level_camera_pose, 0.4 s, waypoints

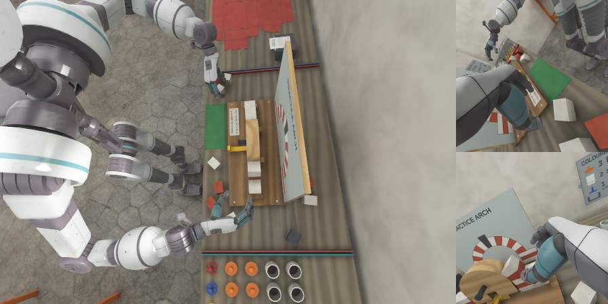R -58 812 63, 41 47 79, 91 -17 -37, 74, tips 22 11 153, 30 105 155, 6 105 154. L -138 899 635, 37 93 -7, 18 0 98, 74, tips 21 -10 153, 30 -105 155, 6 -105 155. Base. Camera 1024, -11 95 30, 99 11 0
R486703266541547579591483463074t500500500i500500500m500500500 L466725409537593493518500598074t500500500i500500500m500500500 B500500500

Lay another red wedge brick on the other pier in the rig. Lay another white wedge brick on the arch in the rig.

Ri500501500 L459731418529593479558500581074t500501500m500499500
